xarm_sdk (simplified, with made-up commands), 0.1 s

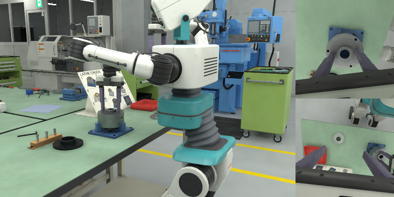R 325 -260 1172, 0 0 -100, 0 100 0, 128. L 423 50 920, 0 0 -100, -96 -27 0, 72. Base. Camera -457 1191 1256, 49 -85 -20, -86 -50 0
right.set_servo_cartesian([325.2, -259.7, 1172.2, 180.0, 0.0, 180.0])
right.set_gripper_position(850)
left.set_servo_cartesian([422.8, 49.6, 919.9, -179.9, 0.3, -74.2])
left.set_gripper_position(475)
base.move(0.0, 0.0, 0.0)

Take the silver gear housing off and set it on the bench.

right.set_servo_cartesian([325.3, -259.6, 1172.2, 180.0, 0.0, 180.0])
left.set_servo_cartesian([422.8, 49.7, 919.0, -179.9, 0.2, -74.2])
left.set_gripper_position(237)
base.move(-0.1, 0.0, 0.0)
